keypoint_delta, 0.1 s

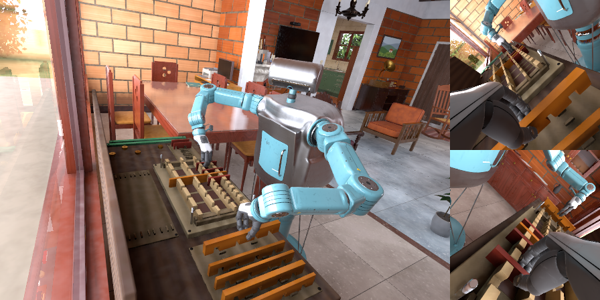R -29 554 1074, 0 100 -2, 47 -1 -88, 5, tips 14 36 124, 23 56 125, 6 56 125. L 135 529 597, 0 100 0, 46 0 -89, 12, tips 15 -33 124, 23 -59 125, 6 -59 125. Base. Camera 586, 5 40 92, 99 -13 0

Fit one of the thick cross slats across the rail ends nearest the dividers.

R500502500503499496498500505t500513496i499494498m499493497 L499497501495501510506501489t501489497i499505499m499505498 B500500500
